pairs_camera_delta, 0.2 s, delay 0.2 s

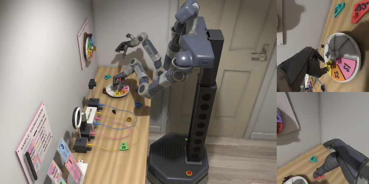R -143 -300 2200, -52 81 27, -49 -54 68, 96, tips 15 -12 123, 21 106 124, 4 106 125, -13 107 122, -28 104 102. L -158 -27 2113, -17 97 14, 94 21 -27, 10, tips 15 -29 124, 15 -64 125, 6 -44 66, -10 -41 59, -22 -40 54. Base. Camera 2148, 1 -79 -62

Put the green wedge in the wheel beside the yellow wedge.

R: position x=+0 y=+0 z=+0 thumb thumb_x=+0 thumb_y=+0 thumb_z=+0 index index_x=+0 index_y=+0 index_z=+0 ring ring_x=+0 ring_y=+0 ring_z=+0 | L: position x=-5 y=-2 z=-68 rotation rx=+8.6 ry=-2.7 rz=-5.3 grip=+1 thumb thumb_x=+0 thumb_y=+1 thumb_z=+0 index index_x=+0 index_y=-1 index_z=+0 middle middle_x=+0 middle_y=+1 middle_z=+4 ring ring_x=+0 ring_y=+1 ring_z=+5 little little_x=+0 little_y=+1 little_z=+4 | base forward=+0 left=+0 turn_left=+0.0
